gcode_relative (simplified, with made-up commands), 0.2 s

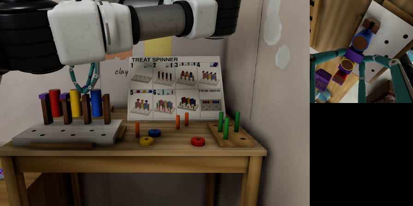R 391 -125 161, 11 29 -95, -99 -6 -13, 26, tips 0 -45 201, 6 5 199, -5 5 200. Camera -298 -440 287, 97 9 -24, 9 -100 -1

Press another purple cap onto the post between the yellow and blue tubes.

G91 G1 X0.0 Y-1.1 Z-5.8 A1.1 B0.3 C0.1 S11.4
